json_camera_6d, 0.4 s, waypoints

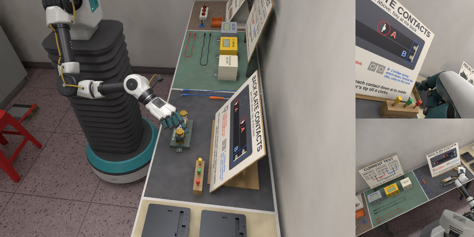R -10 38 982, 34 82 46, 69 11 -72, 72, tips 15 -12 123, 15 106 124, 6 44 74, -10 40 66, -22 39 59. Base. Camera 877, -5 -70 -71
{"arm": {"position": [-0.010, 0.038, 0.982], "rotation": [0.641, -0.555, 0.530, 0.689, 0.113, -0.715], "gripper": 0.072, "thumb": [0.015, -0.012, 0.123], "index": [0.015, 0.106, 0.124], "middle": [0.006, 0.044, 0.074], "ring": [-0.010, 0.040, 0.066], "little": [-0.022, 0.039, 0.059]}, "base": [0.000, 0.000, 0.000]}

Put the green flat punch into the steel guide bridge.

{"arm": {"position": [-0.010, 0.044, 0.981], "rotation": [0.641, -0.557, 0.527, 0.689, 0.117, -0.715], "gripper": 0.072, "thumb": [0.015, -0.012, 0.122], "index": [0.015, 0.106, 0.124], "middle": [0.006, 0.044, 0.074], "ring": [-0.010, 0.040, 0.066], "little": [-0.021, 0.039, 0.058]}, "base": [0.014, -0.062, 0.046]}
